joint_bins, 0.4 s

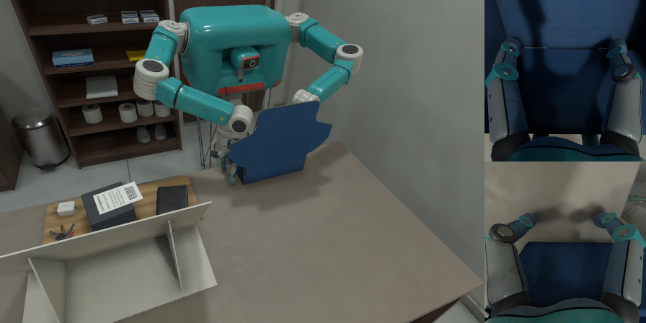R joints 81 43 -86 86 90 -72 -77, 506 -169 833, 1 3 -100, -71 70 2, 97, tips 0 -55 123, 54 0 123, 0 56 123, -55 0 123. L joints 85 28 -84 79 -92 78 -66, 489 60 844, 0 0 -100, -70 -71 0, 70, tips 0 74 123, 74 0 122, 0 -9 124, -10 0 124. Torso joints 411. Base. Camera 1187 -490 1531, -68 33 -65, 39 92 6

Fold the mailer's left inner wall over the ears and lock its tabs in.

128 128 128 128 128 128 128 167 128 128 128 129 128 128 128 127 128 128 128 128 128 128 128 128 128 128 128 34 128 103 129 98 128 131 128 148 112 148 128 111 128 128 128 128
